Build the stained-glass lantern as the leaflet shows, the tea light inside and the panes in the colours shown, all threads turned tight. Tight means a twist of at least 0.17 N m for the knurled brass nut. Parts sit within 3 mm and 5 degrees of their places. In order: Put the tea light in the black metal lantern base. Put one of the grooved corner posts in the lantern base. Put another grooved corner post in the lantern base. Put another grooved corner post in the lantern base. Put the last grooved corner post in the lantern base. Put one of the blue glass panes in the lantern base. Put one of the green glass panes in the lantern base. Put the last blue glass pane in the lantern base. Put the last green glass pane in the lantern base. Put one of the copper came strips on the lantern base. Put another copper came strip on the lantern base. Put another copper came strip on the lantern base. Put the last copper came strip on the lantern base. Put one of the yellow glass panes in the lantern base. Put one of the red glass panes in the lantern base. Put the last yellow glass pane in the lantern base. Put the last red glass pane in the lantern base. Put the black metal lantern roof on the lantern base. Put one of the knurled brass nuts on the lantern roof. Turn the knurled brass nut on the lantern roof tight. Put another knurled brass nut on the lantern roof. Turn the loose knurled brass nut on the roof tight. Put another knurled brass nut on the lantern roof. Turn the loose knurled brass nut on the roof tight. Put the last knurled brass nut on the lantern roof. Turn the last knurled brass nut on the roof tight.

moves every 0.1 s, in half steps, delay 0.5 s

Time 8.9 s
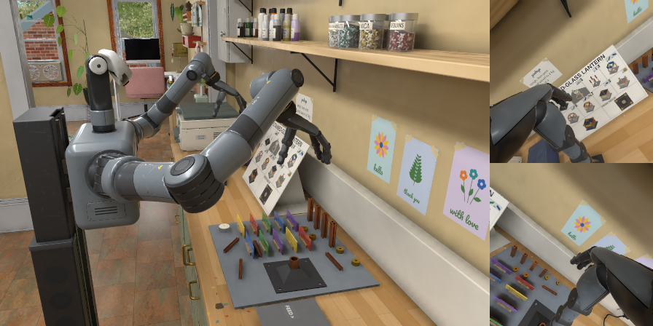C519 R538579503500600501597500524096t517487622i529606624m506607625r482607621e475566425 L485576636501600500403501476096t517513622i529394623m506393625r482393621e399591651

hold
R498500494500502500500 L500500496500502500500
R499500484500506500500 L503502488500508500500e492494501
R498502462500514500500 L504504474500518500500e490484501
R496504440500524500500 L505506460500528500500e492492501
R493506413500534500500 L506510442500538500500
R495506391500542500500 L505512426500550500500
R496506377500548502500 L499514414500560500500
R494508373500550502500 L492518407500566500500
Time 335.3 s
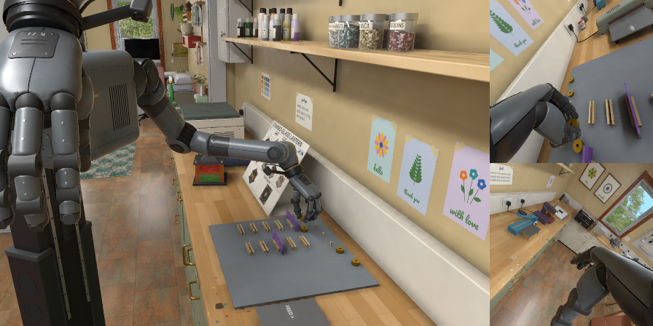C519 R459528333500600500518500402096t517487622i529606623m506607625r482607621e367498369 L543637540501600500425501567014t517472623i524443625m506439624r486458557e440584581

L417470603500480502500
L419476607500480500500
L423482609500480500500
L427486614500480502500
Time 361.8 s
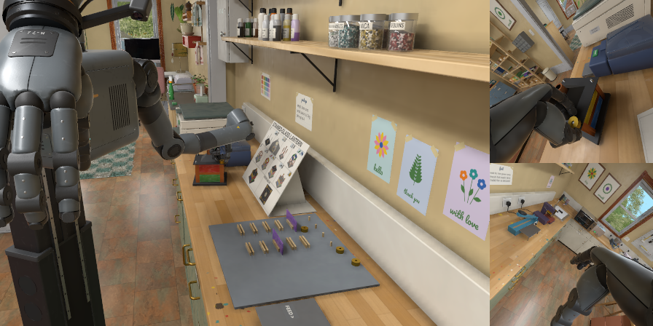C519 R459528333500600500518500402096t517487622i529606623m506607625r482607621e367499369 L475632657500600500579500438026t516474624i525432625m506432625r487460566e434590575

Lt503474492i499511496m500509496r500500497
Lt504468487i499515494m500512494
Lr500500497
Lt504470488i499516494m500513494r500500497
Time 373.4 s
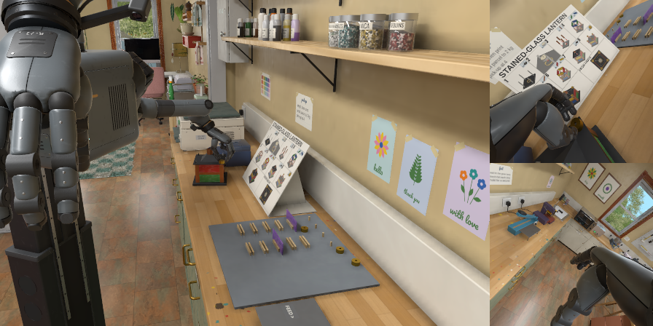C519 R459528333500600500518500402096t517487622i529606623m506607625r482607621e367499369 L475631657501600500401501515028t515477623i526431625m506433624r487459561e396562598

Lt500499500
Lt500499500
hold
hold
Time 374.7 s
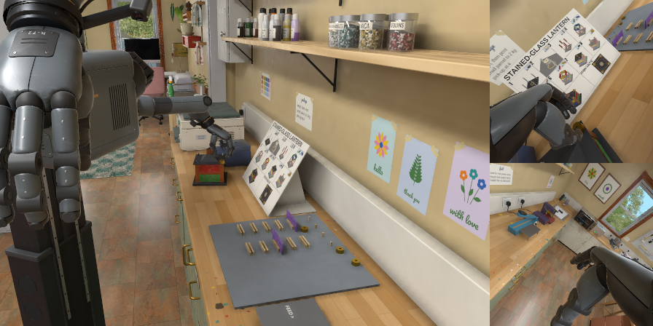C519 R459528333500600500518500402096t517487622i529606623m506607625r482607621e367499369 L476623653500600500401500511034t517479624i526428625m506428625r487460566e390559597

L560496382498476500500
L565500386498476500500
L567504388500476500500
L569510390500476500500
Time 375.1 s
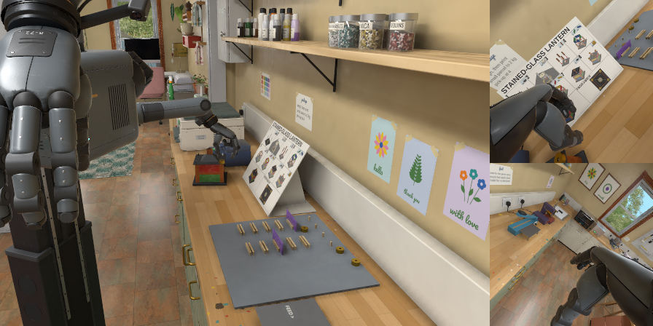C519 R459528333500600500518500402096t517487622i529606623m506607625r482607621e367498369 L485618626500600501400500492036t517480624i526427625m506427624r487460566e382568586

L573514390500478500500
L577520397500478500500
L579526399500478500500
L580530403502478500500
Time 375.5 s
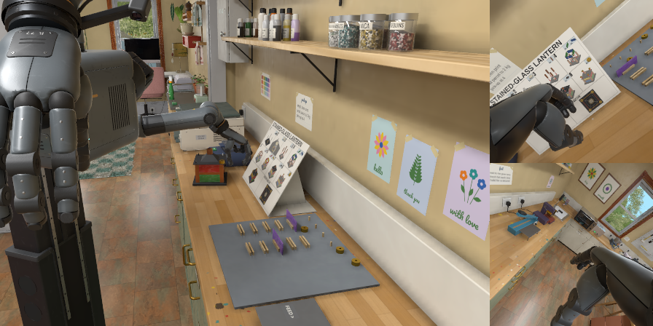C519 R459528333500600500518500402096t517487622i529606623m506607625r482607621e367499369 L497618604500600500403500477036t517480624i526427625m506427624r487460566e387579578

L582536407502478500500
L584542413500478500500
L586550415500478500500e591522448
L587556421500476498500e591512452
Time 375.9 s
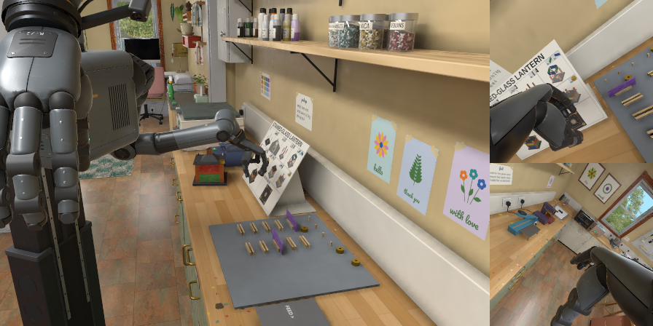C519 R459528333500600500518500402096t517487622i529606623m506607625r482607621e367499369 L513622581500600499408500461036t517480624i526427625m506427624r487460566e402591569

L587560429502478498500e589504452
L576560443500480500500e581498457
L561554456500484500500e568492472
L542538475500488498500e547492485
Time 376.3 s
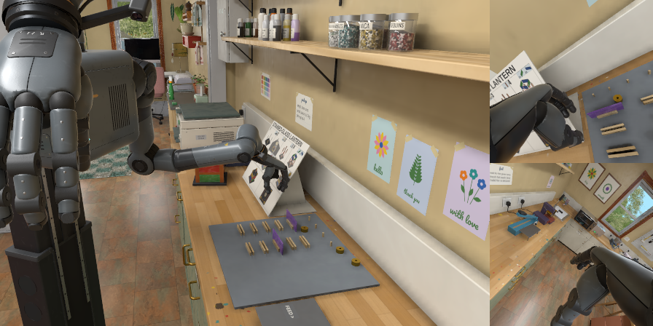C519 R459528333500600500518500402096t517487622i529606623m506607625r482607621e367499369 L531631561500600500416500446036t517480624i526427625m506427624r487460566e422599557

L525524488500494498500
hold
L500504498
hold
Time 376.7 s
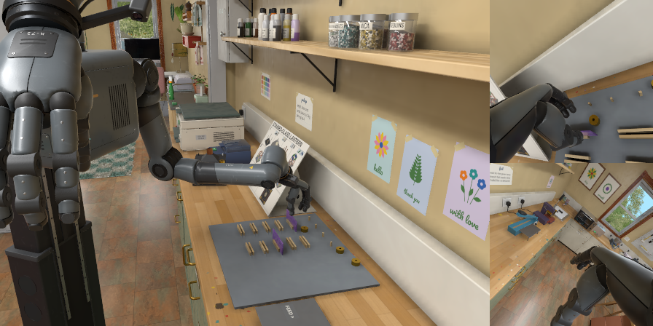C519 R459528333500600500518500402096t517487622i529606623m506607625r482607621e367499369 L547643548499600500425500434036t517480624i526427625m506427624r487460566e440598548

L500500500
hold
hold
hold
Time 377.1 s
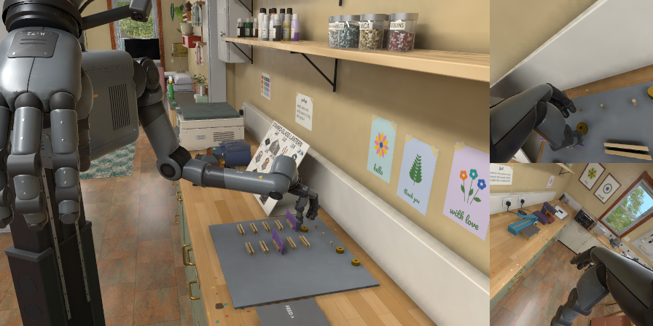C519 R459528333500600500518500402096t517487622i529606623m506607625r482607621e367499369 L551646546500600501427501432036t517480624i526427625m506427624r487460566e443598547

hold
L500514500500498500500
L502526500
L502534500
L502536500
L500530500
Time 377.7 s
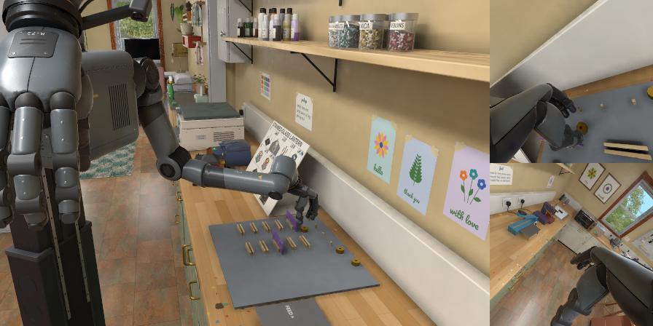C519 R459528333500600500518500402096t517487622i529606623m506607625r482607621e367499369 L551646546500600500427501432036t517480624i526427625m506427624r487460566e443598547

L500520502
hold
L498506500
hold
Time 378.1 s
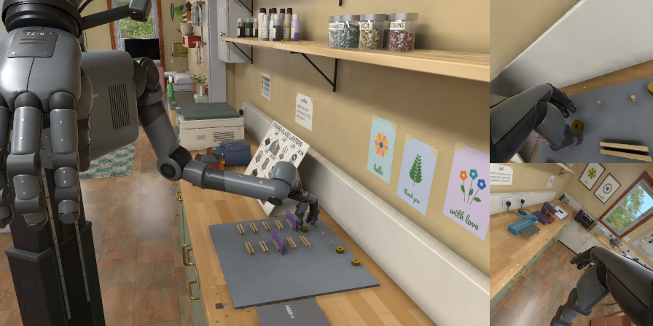C519 R459528333500600500518500402096t517487622i529606623m506607625r482607621e367499369 L551653546500600500427500431036t517480624i526427625m506427624r487460566e444598546

Li500499500
hold
L498506498i500498500
L496506496
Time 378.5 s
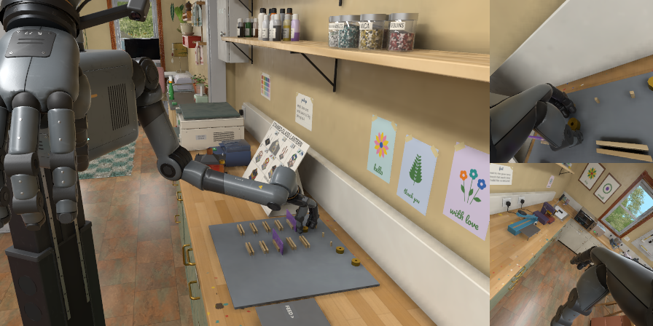C519 R458528333500600500518500402096t517487622i529606623m506607625r482607621e367499369 L551655546501600501427501432036t517480624i526428625m506427624r487460566e444597546

hold
hold
Lt500502500
hold
Lt500499500i500502500m500502500
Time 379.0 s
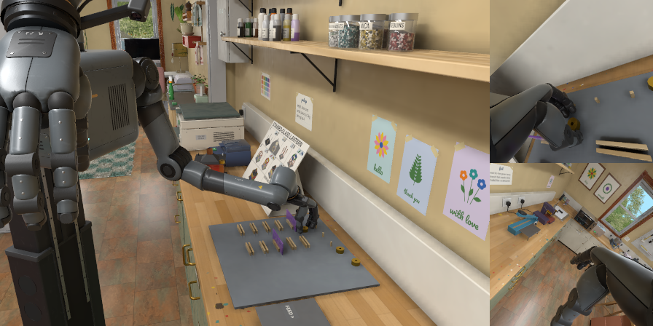C519 R458528333500600500518500402096t517487622i529606623m506607625r482607621e367499369 L551655545501600501427501431035t517479624i526427625m506427624r487460566e444598546

Lt500497500i500505500m500505500
hold
Lt501497500i500505500m500505500
Lt501496500i500505500m500505500
Li499506500
Lt501496500i499506499m500505500
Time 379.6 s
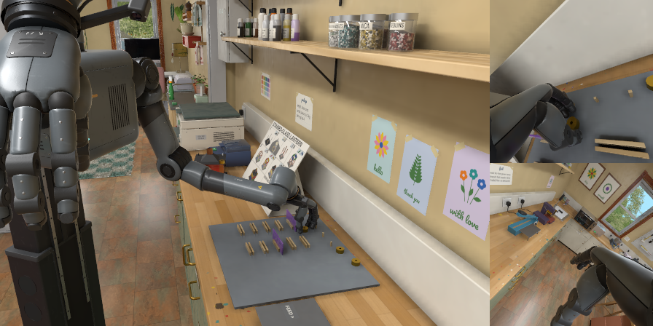C519 R459528333500600500518500402096t517487622i529606623m506607625r482607621e367499369 L551655545501600500427501432032t516477623i526428625m506429624r487460566e444598545

L498506500t500496500i499507499m500505500
Lt500501500i499507499m500501500
Li500504500m500499500
Li500504500
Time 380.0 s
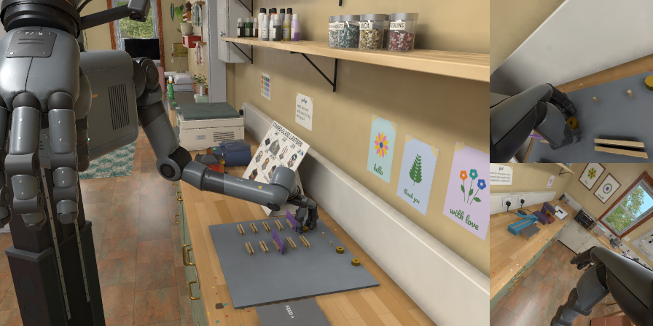C519 R459528333500600500518500402096t517487622i529606623m506607625r482607621e367499369 L551655545501600500427501432025t517475623i525432625m506435624r487460566e444598545

Li500504500
Lt500501500i500501500m500501500
Lt501491498i500503498m500505498r500500499
Lt502482495i499507497m500509496r500500497
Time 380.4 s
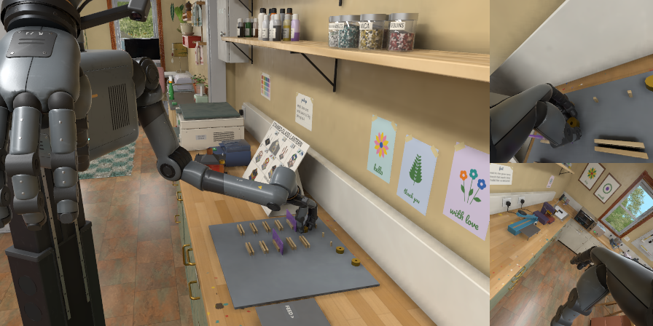C519 R459528333500600500518500402096t517487622i529606623m506607625r482607621e367499369 L551655545501600500427501432019t517473623i525440625m506436625r487460566e444598545

Lt502476493i499510496m500511495
Lr500500497
Lr500500497
Li499509497
Lr500500497
hold
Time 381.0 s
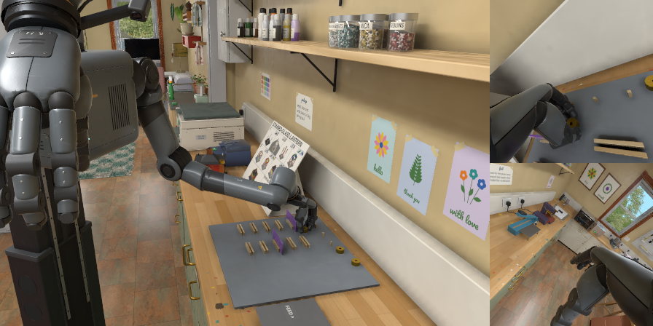C519 R458528333500600500518500402096t517487622i529606623m506607625r482607621e367499369 L551655545500600500427501432016t517472623i525441624m506437624r487459564e444598545

L500502502r500499497
L500492502
L500478504
L498456506500498500500m500511496r500499498
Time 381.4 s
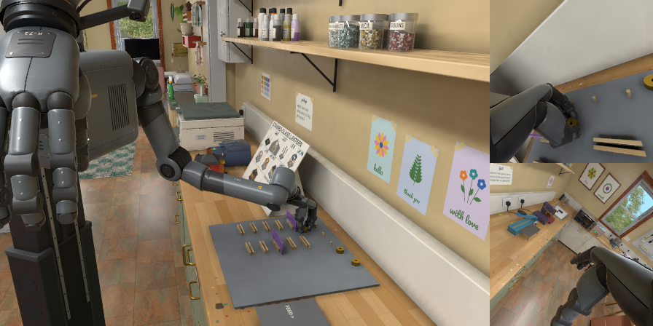C519 R458528333500600500518500402096t517487622i529606623m506607625r482607621e367499369 L551655544500600500427500432015t516471623i525442624m506437624r487459561e444598545

L489438511500496500500
L470434528500488500500
L451440549500478500500e466504526
L434446568500472500500e456504535
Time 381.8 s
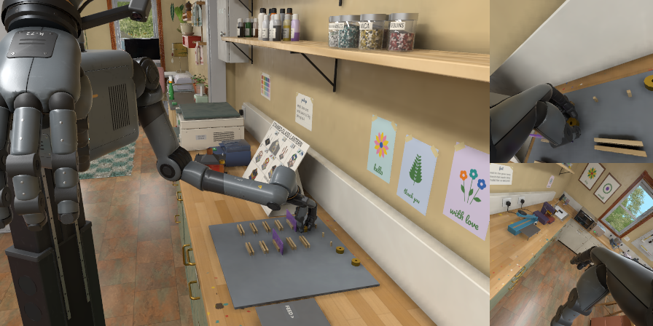C519 R459528333500600500518500402096t517487622i529606623m506607625r482607621e367499369 L551653545500600500427500432015t517471623i525442624m506437624r487459558e444598546

L425446579500470500500e449502539
L418452585500468502500e448502531
L416456585500468502500e446500523
L414460587502470502500
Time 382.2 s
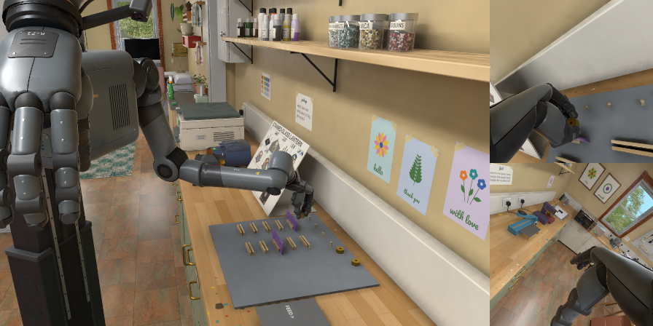C519 R459528333500600500518500402096t517487622i529606623m506607625r482607621e367499369 L543639553501600500436501423015t517471623i525441624m506437625r486458556e439599548

L416466587502470502500
L414472589500470502500
L412476589500470502500e445492519
L410480592502470502500e442484536
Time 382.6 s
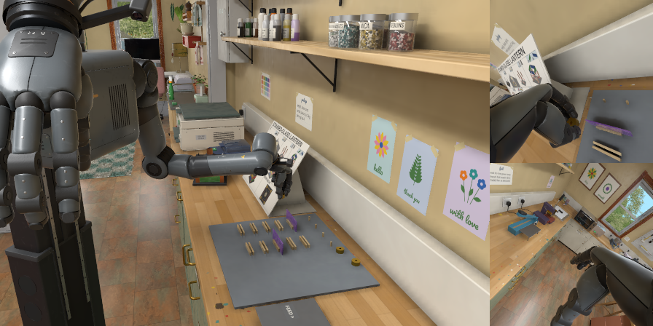C519 R459528333500600500518500402096t517487622i529606623m506607625r482607621e367499369 L528630569501600500453500412015t517470623i525441624m506437625r486458556e427599555

L412484593502470500500e442480536
L412488591500470500500e447484521
L412490591500470500500e453486507
L412494589500470502500e455484511
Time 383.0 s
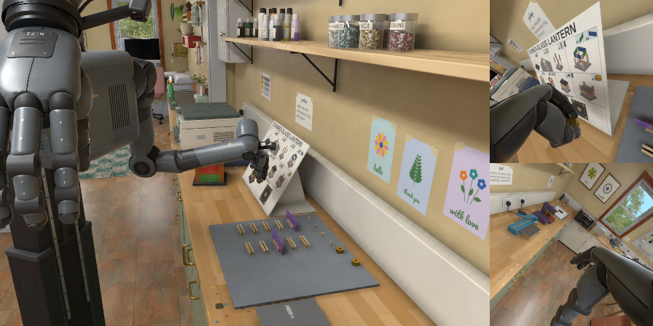C519 R459528333500600500518500402096t517487622i529606623m506607625r482607621e367499369 L510623587500600500473500404015t517471623i525441624m506437625r486458556e415598558

L414498589500470502500e452474525
L414500593502470500500e454474525
L412504593502470500500e465482512
L412508591500468500500e476488504
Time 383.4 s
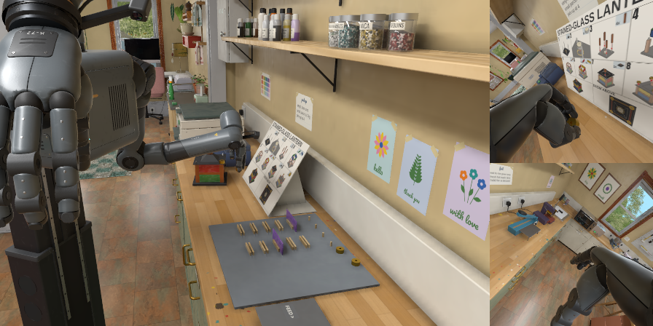C519 R459528333500600500518500402096t517487622i529606623m506607625r482607621e367499369 L491621607501600500495500400015t517470623i525441624m506437625r486458556e403594563

L412510589500468500500e484490507
L416514587502468500500e489490509
L418518585502468502500e495492514
L429518574502470502500e501492514
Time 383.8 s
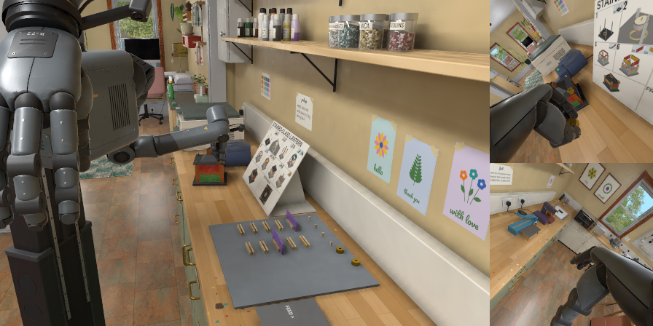C519 R459528333500600500518500402096t517487622i529606623m506607625r482607621e367499369 L472621627500600500517500401015t517470623i525441624m506437625r486458556e394590567

L444516559502476500500e503494514
L463510540502484500500
L477506523500490500500
L489502509
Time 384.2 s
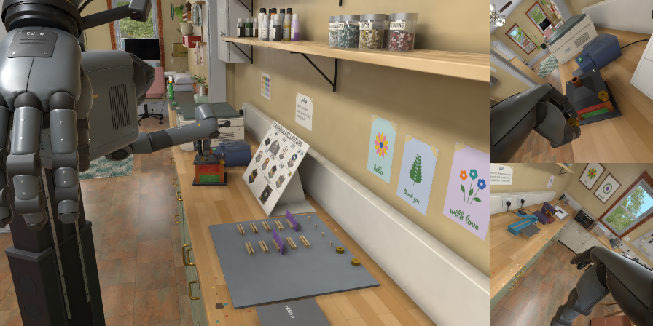C519 R459528333500600500518500402096t517487622i529606623m506607625r482607621e367499369 L454624646500600500540500408015t517470623i525441624m506437625r486458556e392588569

hold
hold
hold
hold
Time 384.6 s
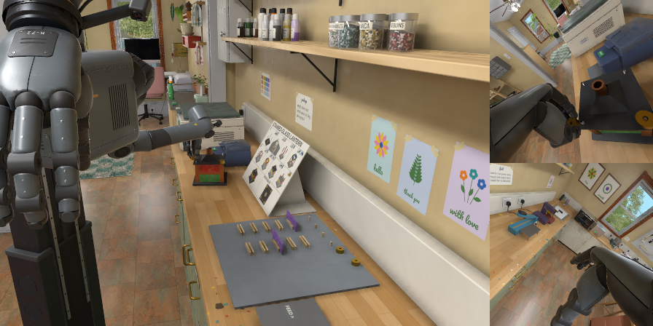C519 R459528333500600500518500402096t517487622i529606623m506607625r482607621e367499369 L445627655500600500552500415015t517470623i525441624m506437625r486458556e393587571

hold
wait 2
L512502503500500502500
L522506507500500504500
L520510507
